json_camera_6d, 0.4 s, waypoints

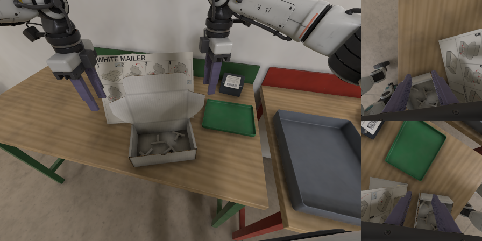R 100 -123 535, 0 68 74, 14 73 -67, 50. L -270 -65 492, 0 67 74, 4 -74 67, 50. Base. Head -8 48. Camera 554, 0 -67 -74
{"right": {"position": [0.100, -0.123, 0.535], "rotation": [0.990, -0.104, 0.091, 0.138, 0.729, -0.671], "gripper": 0.050}, "left": {"position": [-0.270, -0.065, 0.492], "rotation": [-0.999, -0.026, 0.025, 0.036, -0.740, 0.672], "gripper": 0.050}, "base": [0.000, 0.000, 0.000], "head": [-0.139, 0.839]}

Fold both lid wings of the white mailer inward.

{"right": {"position": [0.101, -0.124, 0.535], "rotation": [0.990, -0.103, 0.091, 0.138, 0.736, -0.663], "gripper": 0.050}, "left": {"position": [-0.264, -0.088, 0.502], "rotation": [-0.991, 0.100, -0.088, -0.134, -0.739, 0.660], "gripper": 0.050}, "base": [0.000, 0.000, 0.000], "head": [-0.142, 0.839]}
